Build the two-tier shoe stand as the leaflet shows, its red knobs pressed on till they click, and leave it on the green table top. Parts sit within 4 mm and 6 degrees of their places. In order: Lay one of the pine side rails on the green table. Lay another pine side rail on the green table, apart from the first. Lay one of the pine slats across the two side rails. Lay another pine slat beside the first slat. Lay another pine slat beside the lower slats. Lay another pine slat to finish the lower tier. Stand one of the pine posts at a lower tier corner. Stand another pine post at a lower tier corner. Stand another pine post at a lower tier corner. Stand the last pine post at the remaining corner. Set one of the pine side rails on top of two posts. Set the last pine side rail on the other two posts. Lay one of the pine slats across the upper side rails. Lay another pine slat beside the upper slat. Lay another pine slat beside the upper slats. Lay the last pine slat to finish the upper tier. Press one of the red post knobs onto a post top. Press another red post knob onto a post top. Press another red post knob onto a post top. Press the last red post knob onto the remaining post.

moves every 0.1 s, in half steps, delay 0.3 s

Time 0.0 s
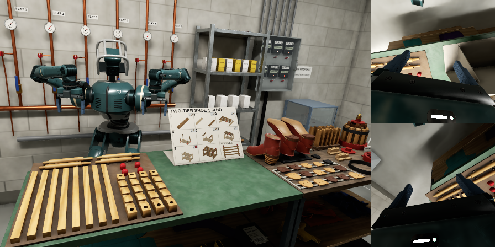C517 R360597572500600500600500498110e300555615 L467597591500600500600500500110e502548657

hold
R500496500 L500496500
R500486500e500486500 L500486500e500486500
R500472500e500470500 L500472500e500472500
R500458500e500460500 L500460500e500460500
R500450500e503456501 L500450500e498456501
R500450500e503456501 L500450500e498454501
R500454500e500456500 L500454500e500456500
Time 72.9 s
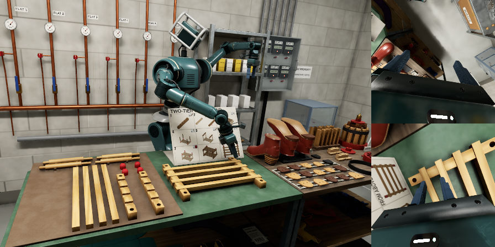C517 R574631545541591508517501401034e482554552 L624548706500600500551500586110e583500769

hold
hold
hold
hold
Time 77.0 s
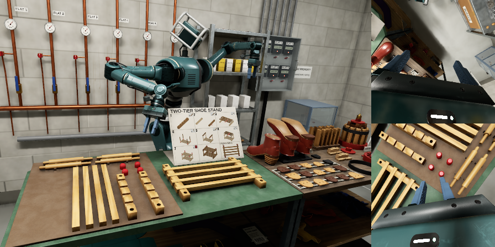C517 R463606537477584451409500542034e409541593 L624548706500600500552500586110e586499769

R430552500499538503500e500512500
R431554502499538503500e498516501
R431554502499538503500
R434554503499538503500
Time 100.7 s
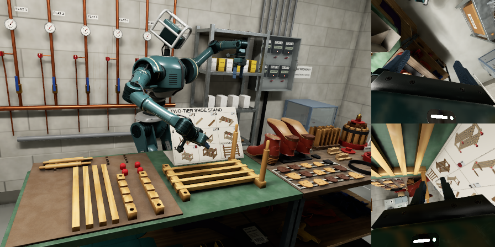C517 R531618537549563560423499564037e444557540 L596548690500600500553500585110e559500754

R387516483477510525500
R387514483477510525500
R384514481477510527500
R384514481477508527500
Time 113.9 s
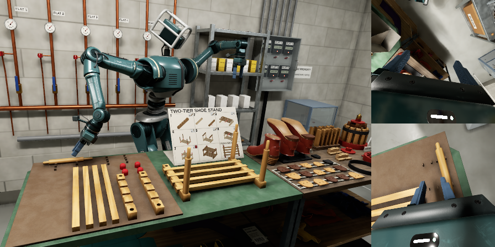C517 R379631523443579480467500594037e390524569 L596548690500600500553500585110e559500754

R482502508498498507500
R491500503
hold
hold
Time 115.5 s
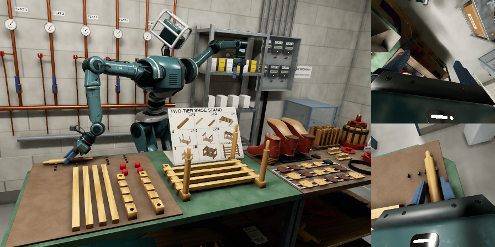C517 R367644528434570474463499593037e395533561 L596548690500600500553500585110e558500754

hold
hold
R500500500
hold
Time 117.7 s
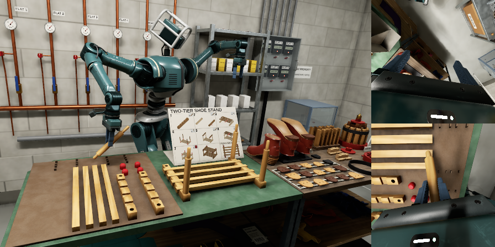C517 R423619526493600496442499581024e388520574 L596548690500600500553500585110e558500754

R599484501525488473500
R599488501525488473500
R597492501525488473500
R597494501525488473500
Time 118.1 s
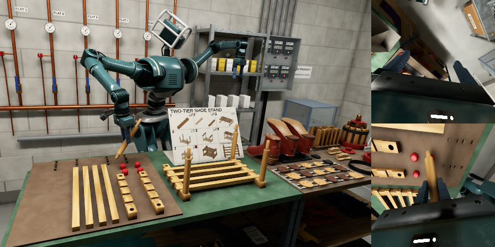C517 R444614527513598513435499576024e390527568 L596548690500600500553500585110e559500754

R597494501525488475500
R597496501527488474500
R593498501526490477500
R580506501523490480500
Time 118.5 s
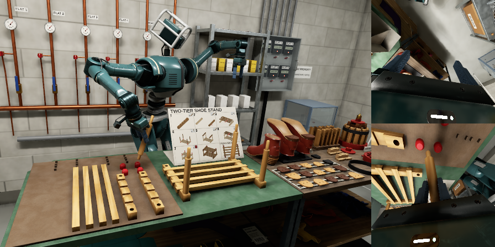C517 R465612527530590532428499570024e398536558 L596548690500600500553500585110e559500754

R566516501520492483500
R540526501511496490500
R517530501505498496500
R502520499
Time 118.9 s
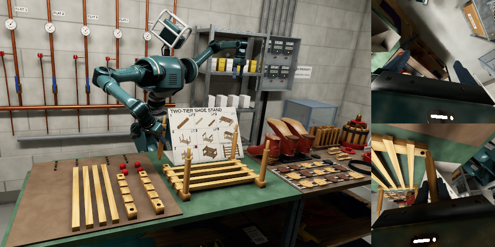C517 R484612527540576551423499563024e411545548 L596548690500600500553500585110e559500754

R500512500
hold
hold
hold
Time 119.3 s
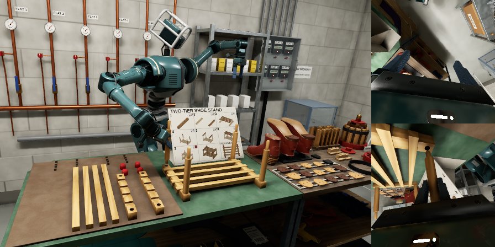C517 R490617527543571556421499561024e417550546 L596548690500600500553500585110e559500754

hold
R500504500
R500510500
R498512501
R500510500
R500510500
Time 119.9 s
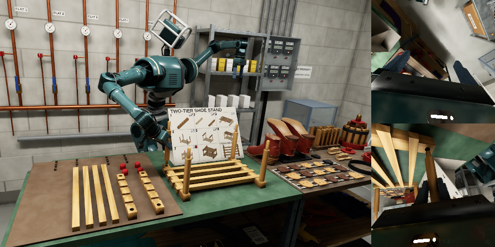C517 R490618527543571556421499561024e417550546 L596548690500600500553500585110e559500754

R500510500
R500510500
R500510500
R500512500
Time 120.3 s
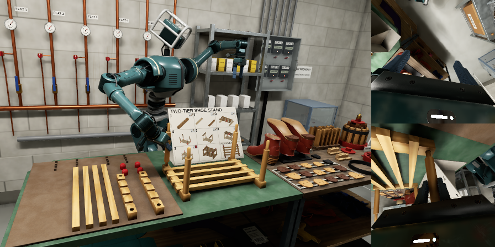C517 R489620527543571556421499561024e418551545 L596548690500600500553500585110e559500754

R500512500
R500510500
R500510500
R500510500
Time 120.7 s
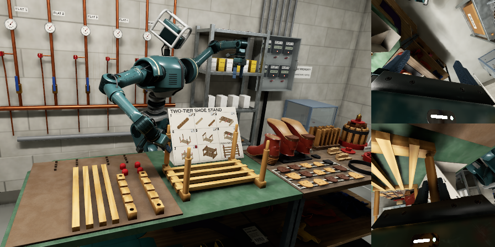C517 R489623527543571556421499561024e418552545 L596548690500600500553500585110e559500754

R500510500
R500506500
hold
hold
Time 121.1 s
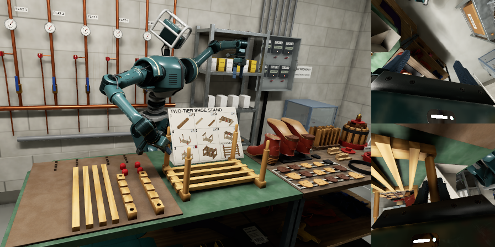C517 R489625527543571556421499561024e419553545 L596548690500600500553500585110e559500754

R500500500500500500513
hold
hold
hold
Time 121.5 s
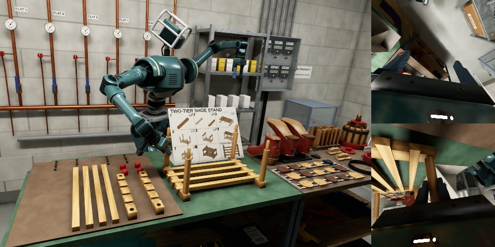C517 R489626527543571556421499561024e419553545 L596548690500600500553500585110e559500754

R496492493
R482472478
R470458459496498501505
R459456446491492505500
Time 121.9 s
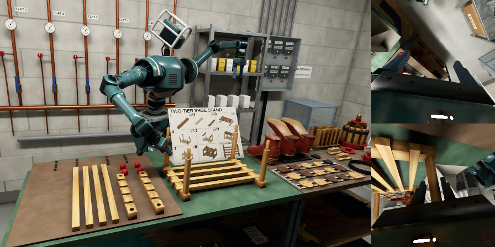C517 R489626527543571556421499561037e419553545 L596548690500600500553500585110e559500754

R458468442487486511500
R463490447482480515500
R470510453477476514500
R473518456475474514500
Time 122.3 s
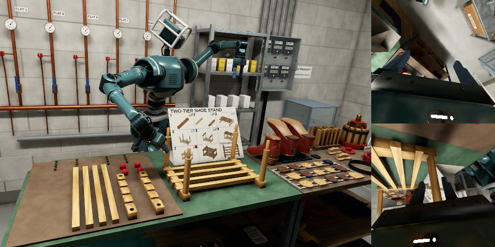C517 R484619520540573555420500560042e419551545 L596548690500600500553500585110e559500754

R473518456473474513500
R473518456473476513500
R472516454472476511500
R474516454473476509500
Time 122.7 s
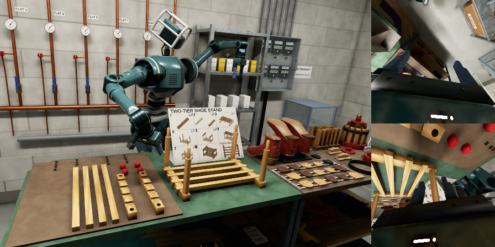C517 R477619510524584548411499546042e423552543 L596548690500600500553500585110e559500754

R475516456473476509500
R476516453471476508500
R476514453470474506500
R476514453472474505500
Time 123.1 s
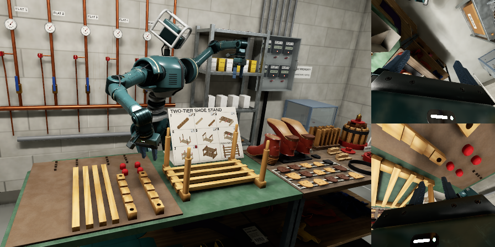C517 R471622500510594534405499530042e426553543 L596548690500600500553500585110e559500754

R476514453472476503500
R476514453471476501500
R476512453471476501500
R478512453470476499500
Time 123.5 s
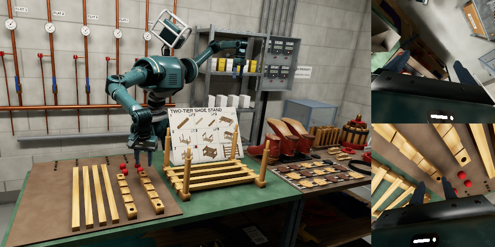C517 R466625491501599515401499512042e426552543 L596548690500600500553500585110e559500754

R480512454470476497500
R480512454472476497500
R480512454472476497500
R482512453473476494500
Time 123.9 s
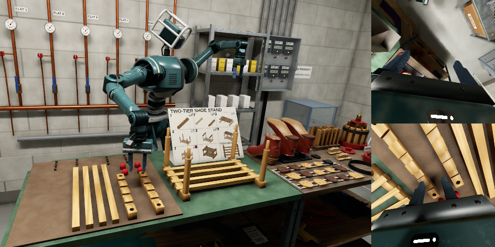C517 R461628481499600495400499494042e422552544 L596548690500600500553500585110e559500754

R483510455472476492500
R482508459476480491500
R487506468481482494500
R491504478486488496500
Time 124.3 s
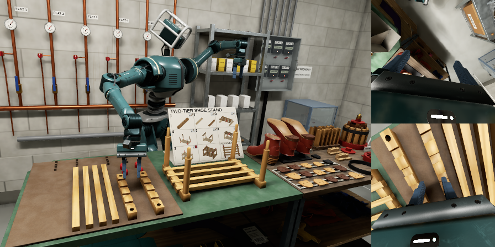C517 R458630471505597475403499477042e419551545 L596548690500600500553500585110e559500754

R495502485491492497500
R497502492495496497500
R499502496
hold
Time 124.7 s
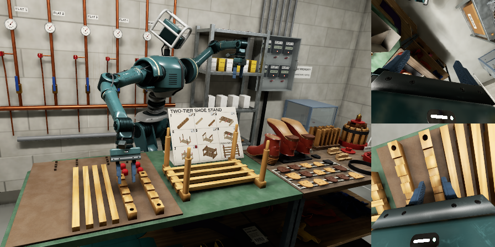C517 R455632464513592464406499465042e417551546 L596548690500600500553500585110e559500754

hold
R500518500
R502538499
R500550500e523516492
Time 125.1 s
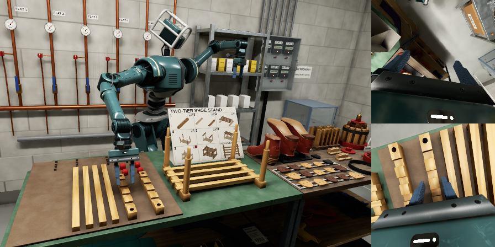C517 R454632463515591461407499462042e416551546 L596548690500600500553500585110e559500754

R502548499
R500538500
R499532503
R500518500
